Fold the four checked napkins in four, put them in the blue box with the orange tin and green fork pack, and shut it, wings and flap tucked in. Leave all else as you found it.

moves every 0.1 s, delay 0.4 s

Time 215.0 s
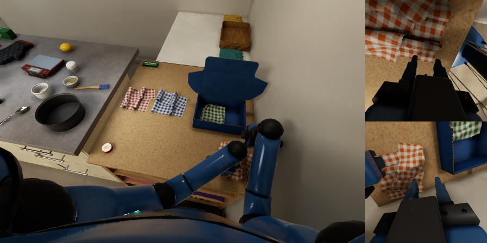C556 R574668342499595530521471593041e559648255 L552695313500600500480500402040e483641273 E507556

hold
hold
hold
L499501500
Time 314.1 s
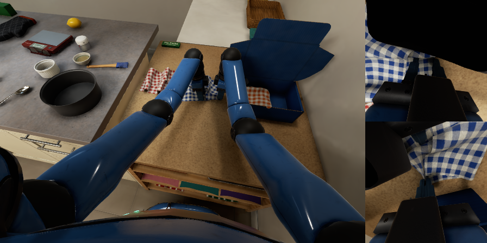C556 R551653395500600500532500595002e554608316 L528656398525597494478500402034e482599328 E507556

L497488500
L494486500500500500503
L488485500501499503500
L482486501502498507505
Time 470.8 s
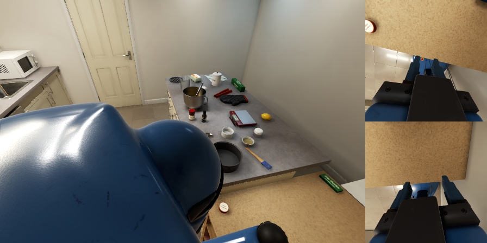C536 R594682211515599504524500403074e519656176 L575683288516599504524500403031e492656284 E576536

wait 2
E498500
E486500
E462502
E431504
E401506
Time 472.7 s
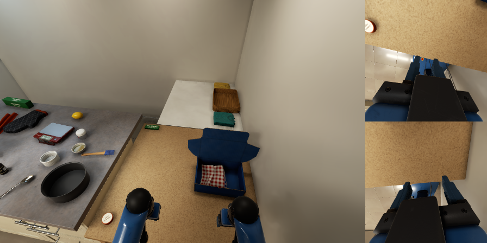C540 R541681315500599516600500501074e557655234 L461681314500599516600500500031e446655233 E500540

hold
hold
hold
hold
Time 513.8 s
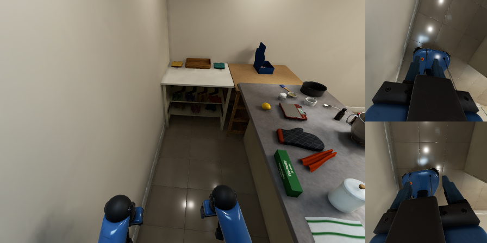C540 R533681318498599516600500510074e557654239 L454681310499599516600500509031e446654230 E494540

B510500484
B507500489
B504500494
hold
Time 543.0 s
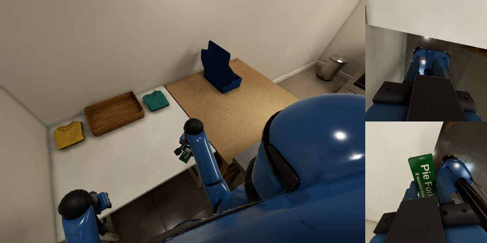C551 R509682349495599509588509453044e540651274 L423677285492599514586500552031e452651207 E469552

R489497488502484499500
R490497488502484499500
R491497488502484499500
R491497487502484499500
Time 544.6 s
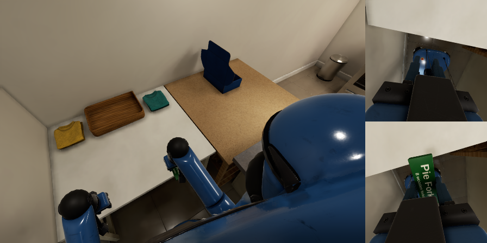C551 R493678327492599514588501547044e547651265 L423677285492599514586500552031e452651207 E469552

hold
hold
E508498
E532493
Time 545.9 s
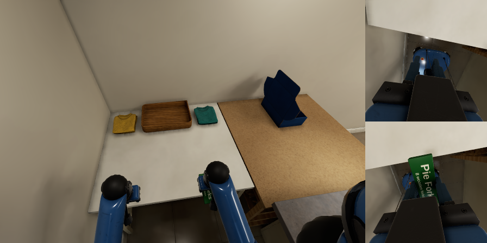C546 R532679320498599516599501511044e557652241 L452679311498599516599500511031e446652229 E493546

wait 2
B499500500
B497500500
B494500500
B490500500
B487500500
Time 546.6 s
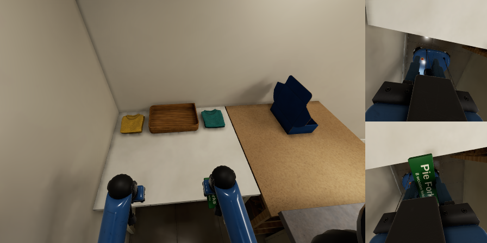C546 R534679319498599516600501509044e557652239 L454679312499599516600500509031e446652229 E494546

B483500500
B480500500
R500499499 B477500500
B474500500
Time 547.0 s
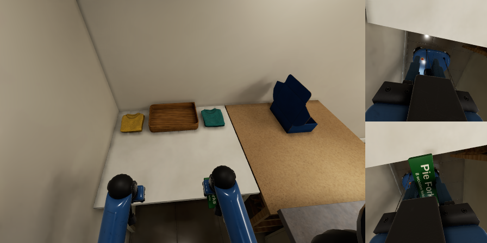C546 R534679319498599516600501509044e557652239 L454679312499599516600500509031e446652229 E494546

B471500500
B468500500
B464500500
B462500500
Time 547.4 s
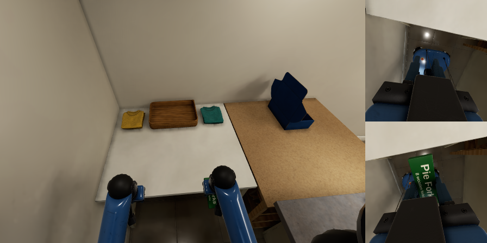C546 R534679319498599516600501509044e557652239 L454679312499599516600500509031e446652229 E494546

B459500500
B456500500
B453500500
B451499500
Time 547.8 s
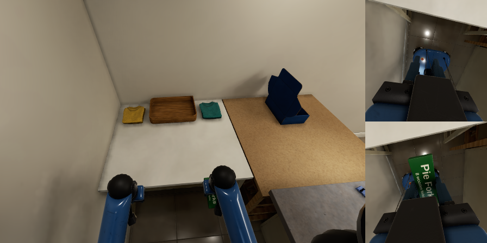C546 R534679319498599516600501509044e557652239 L454679312499599516600500509031e446652229 E494546

B449499500
B446500500
B443500500
B441500500
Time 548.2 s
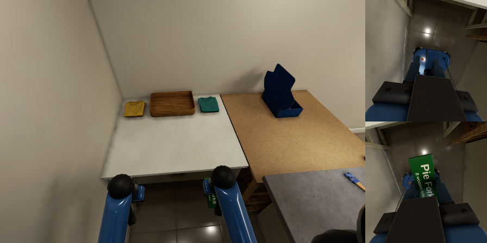C546 R534679319498599516600500509044e557652239 L454679312499599516600500509031e446652229 E494546

B440500500
B438500500
B436500500
B434500500
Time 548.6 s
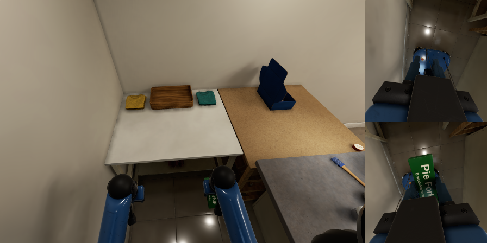C546 R534679319498599516600501509044e557652239 L454679312499599516600500509031e446652229 E494546

B432500500
B431500500
B430500500
B429499500
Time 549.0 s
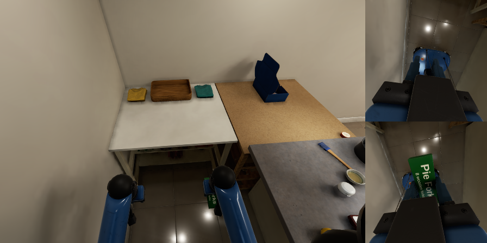C546 R534679319498599516600501509044e557652239 L454679312499599516600500509031e446652229 E494546

B428499500
B427500500
B426500500
B426500500
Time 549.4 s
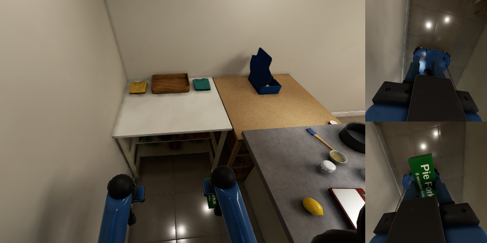C546 R534679319498599516600500509044e557652239 L454679312499599516600500509031e446652230 E494546

B426500501
B425500501
B425500500
B425500500
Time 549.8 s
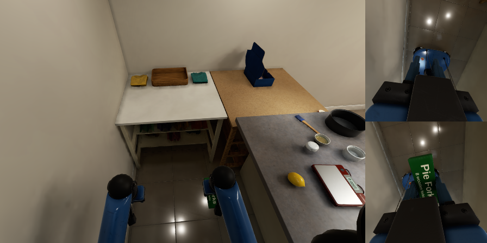C546 R534679319498599516600501509044e557652239 L453679312499599516600500509031e446652230 E494546

B426500500
B426500500
B426500500
B427499500
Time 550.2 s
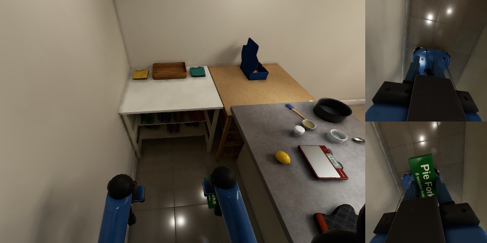C546 R534679319498599516600501509044e557652239 L454679312499599516600500509031e446652230 E494546

B428499500
B429500500
B430500500
B431500500
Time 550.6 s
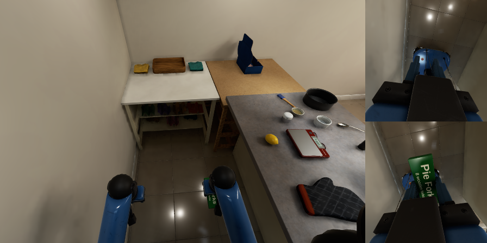C546 R534679319498599516600500509044e557652240 L454679312499599516600500509031e446652230 E494546

B432500500
B434500500
B436500500
B438500500
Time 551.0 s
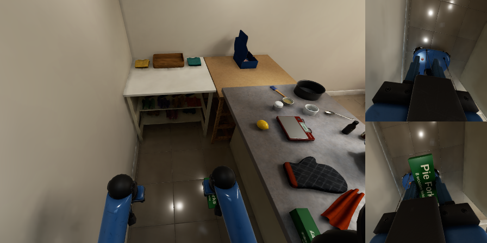C546 R534679319498599516600501509044e557652240 L453679312499599516600500509031e446652230 E494546

B439500500
B441500500
B444500500
B446500500
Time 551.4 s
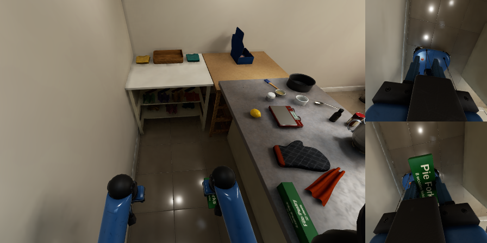C546 R534679319498599516600501509044e557652240 L454679312499599516600500509031e446653230 E494546

B448500500
B451500500
B454500500
B456500500
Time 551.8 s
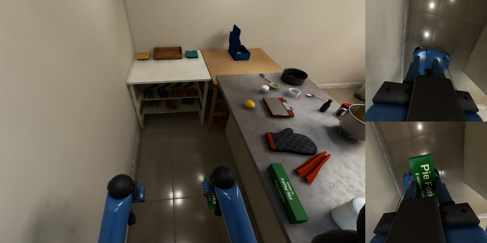C546 R534679319498599516600501509044e557652240 L454679312499599516600500509031e446653230 E494546

B458499500
B461499500
B465500500
B468500500
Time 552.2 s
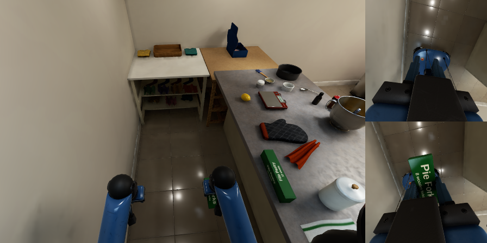C546 R534679319498599516600501509044e557652240 L454679312499599516600500509031e446652230 E494546

B471500500
B473500500
B477500500
B480500500
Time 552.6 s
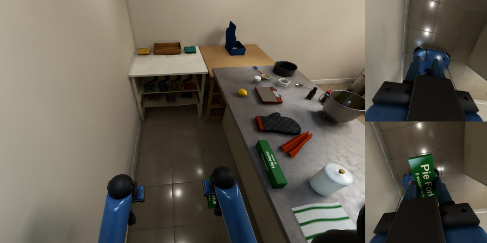C546 R534679319498599516600501509044e557652240 L453679312499599516600500509031e446653230 E494546

B484500500
B487500500
B490500500
B493500500
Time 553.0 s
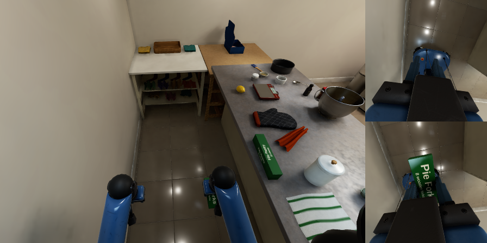C546 R534679319498599516600501509044e557652240 L454679312499599516600500509031e446653230 E494546

hold
B498500502
B495500507
B491500514
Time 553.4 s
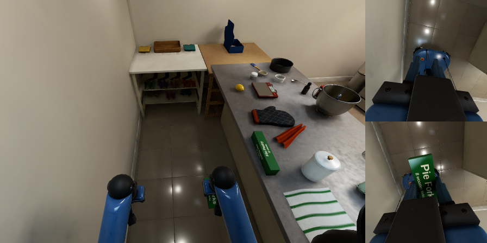C546 R534679319498599516600501509044e557652240 L454679312499599516600500509031e446652230 E494546

B487500521
B482499527
B478499533
B474499539
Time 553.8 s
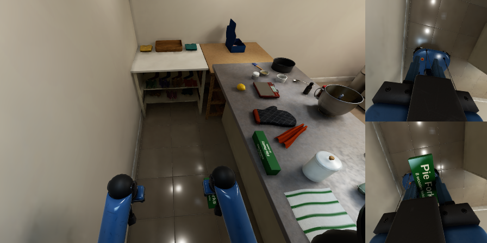C546 R534679318498599516600501509044e557652238 L453679311499599516600500509031e446652228 E494546

B471498546
B467498552
B464498556
B461497561
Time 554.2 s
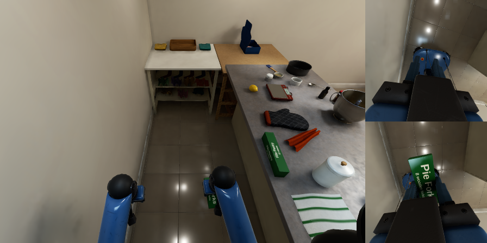C546 R534679319498599516600501509044e557652239 L454679312499599516600500509031e446652229 E494546

B458496566
B455497570
B453497573
B452496576
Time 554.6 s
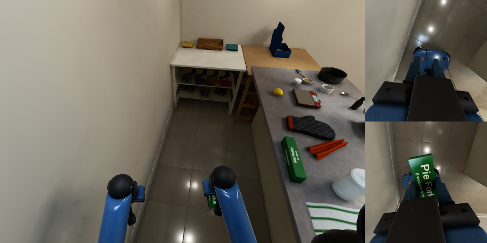C546 R534679319498599516600500509044e557652239 L454679312499599516600500509031e446652229 E494546

B450495578
B449495580
B448495582
B447495582
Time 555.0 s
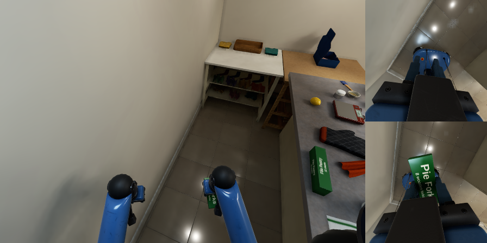C546 R534679319498599516600500509044e558652240 L454679312499599516600500509031e446652230 E494546

B447495582
B448495582
B448496582
B449496580
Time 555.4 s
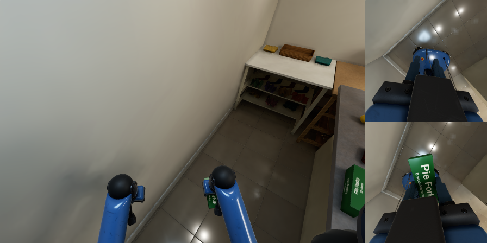C546 R534679319498599516600500509044e557652239 L454679312499599516600500509031e446652229 E494546

B451496577
B453496574
B455496571
B457496568
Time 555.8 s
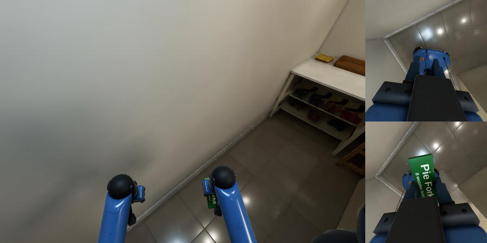C546 R534679319498599516600500509044e557652240 L454679312499599516600500509031e446652230 E494546

B459497564
B462498559
B466498553
B469498548
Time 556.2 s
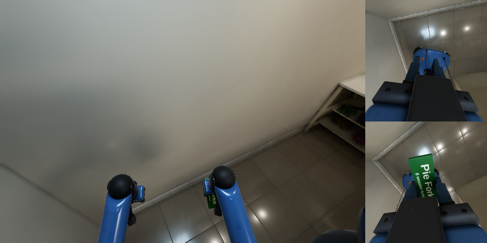C546 R534679319498599516600500509044e557652240 L454679312499599516600500509031e446652230 E494546

B473499543
B477499537
B481499530
B485499523
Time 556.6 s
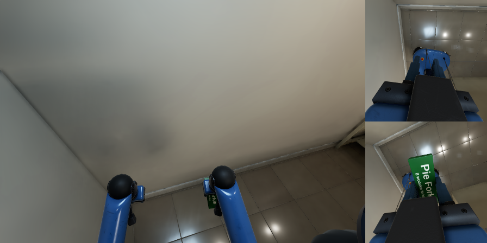C546 R534679319498599516600500509044e557652240 L454679312499599516600500509031e446652230 E494546

B489500517
B493500510
hold
hold
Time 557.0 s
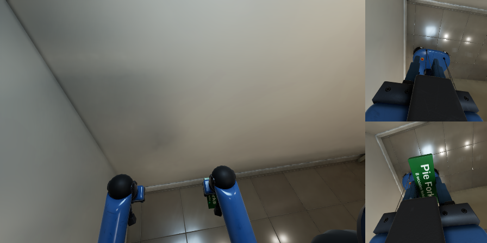C546 R534679319498599516600500509044e557652240 L454679312499599516600500509031e446653230 E494546

hold
B499500500
B496500500
B492500500
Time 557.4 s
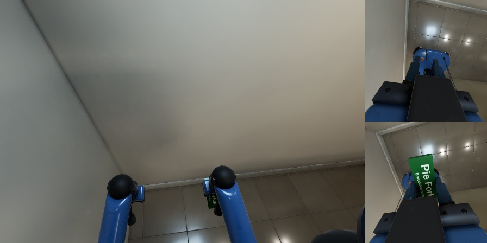C546 R534679319498599516600500509044e557652240 L454679312499599516600500509031e446652230 E494546

B489500500
B485499500
B482499500
B479500500
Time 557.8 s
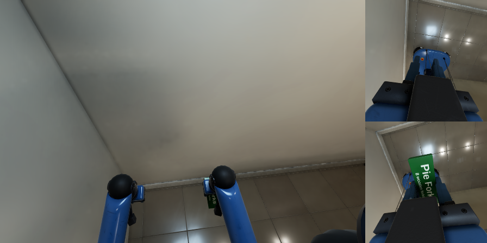C546 R534679319498599516600501509044e557652239 L454679312499599516600500509031e446652229 E494546

B475500500
B471499501
B468499501
B465499500
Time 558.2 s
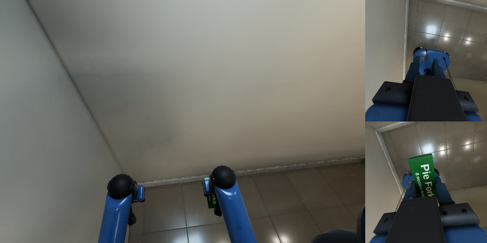C546 R534679319498599516600501509044e557652239 L453679312499599516600500509031e446652229 E494546

B462499500
B459499500
B456499500
B453499500
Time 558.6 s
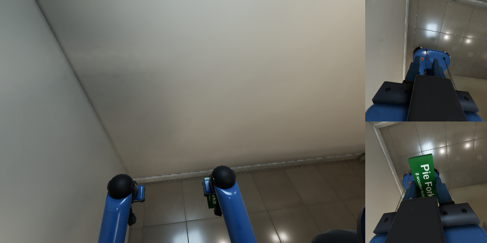C546 R534679319498599516600500509044e557652239 L454679312499599516600500509031e446652229 E494546

B450499501
B447499501
B445499500
B443499500
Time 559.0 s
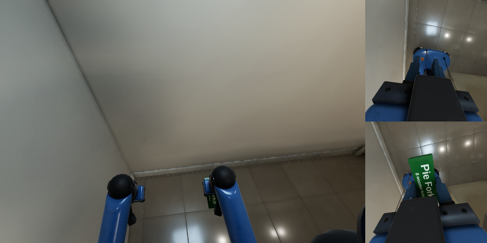C546 R534679319498599516600501509044e557652239 L454679312499599516600500509031e446652229 E494546

B440499501
B438499501
B437499500
B435498500
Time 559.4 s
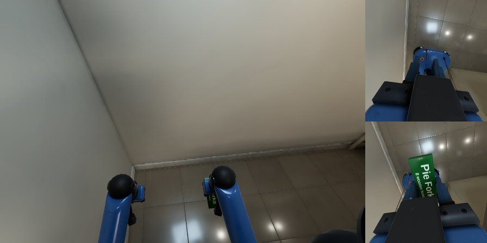C546 R534679319498599516600501509044e557652239 L454679312499599516600500509031e446652229 E494546

B433498500
B431499501
B430499501
B429498500
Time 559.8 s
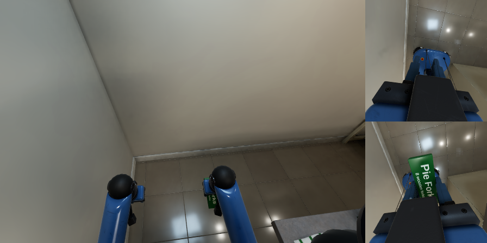C546 R534679319498599516600500509044e557652239 L454679312499599516600500509031e446652229 E494546

B428498500
B427499501
B427499501
B426498500
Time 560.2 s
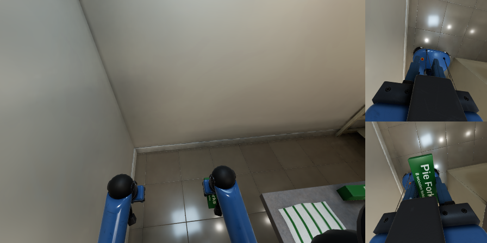C546 R534679319498599516600500509044e557652239 L454679312499599516600500509031e446652230 E494546

B426498500
B426498501
B425498501
B425499500
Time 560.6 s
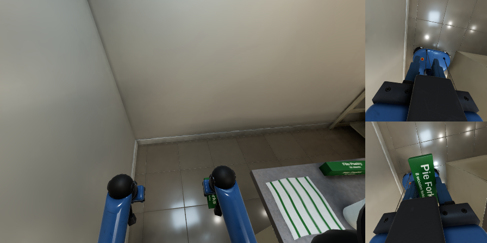C546 R534679319498599516600500509044e557652239 L454679312499599516600500509031e446652229 E494546

B426499500
B427498501
B428498501
B428499500
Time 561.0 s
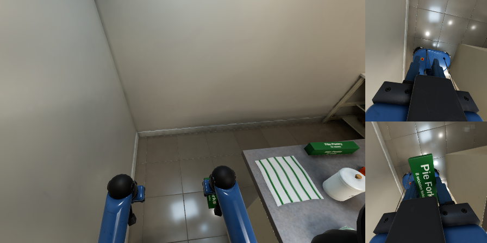C546 R534679319498599516600501509044e557652239 L453679312499599516600500509031e446652229 E494546

B429499500
B431498501
B432498501
B434499500
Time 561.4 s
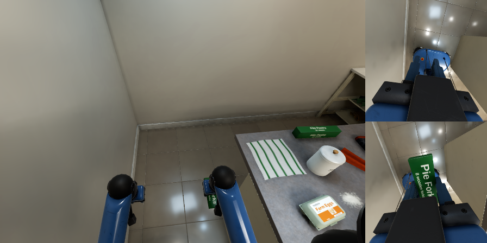C546 R534679319498599516600501509044e557652240 L454679312499599516600500509031e446652230 E494546

B435499500
B437498501
B439498501
B442499500
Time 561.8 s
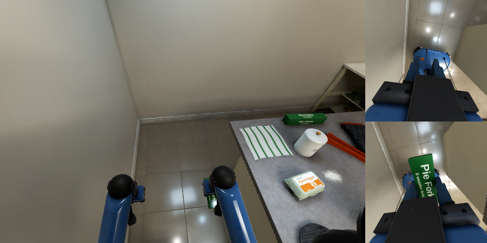C546 R534679319498599516600501509044e557652240 L453679312499599516600500509031e446652230 E494546

B445499500
B447499501
B449499501
B451499500
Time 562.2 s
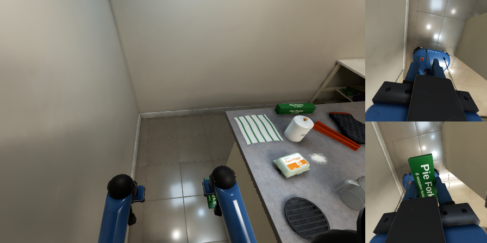C546 R534679319498599516600501509044e557652240 L453679312499599516600500509031e446653230 E494546

B454499500
B457499500
B460499500
B464499500
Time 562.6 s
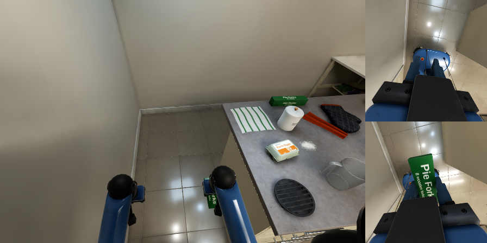C546 R534679319498599516600500509044e557652240 L454679312499599516600500509031e446652230 E494546

B468500500
B470500500
B473499501
B477499501
